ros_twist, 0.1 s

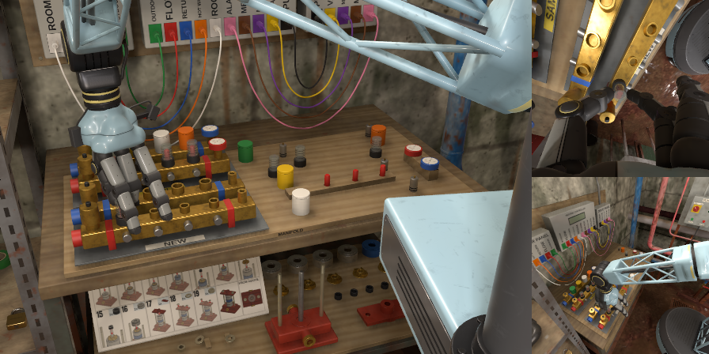R 570 587 114, -5 -3 -100, -80 -59 5, 20, tips 0 -23 177, 30 100 175, 0 20 178, -30 99 174. Camera -328 396 630, 88 -7 -48, -9 -100 -2

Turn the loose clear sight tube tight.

twist: {linear: {x: 0.002, y: 0.006, z: 0.014}, angular: {x: 0.00, y: 0.00, z: 0.00}}
gripper: {position: 0.023}
thumb: {thumb_x: 0.000, thumb_y: -0.022, thumb_z: 0.000}
index: {index_x: 0.000, index_y: 0.000, index_z: 0.000}
middle: {middle_x: 0.000, middle_y: 0.023, middle_z: -0.003}
ring: {ring_x: 0.000, ring_y: 0.000, ring_z: 0.000}
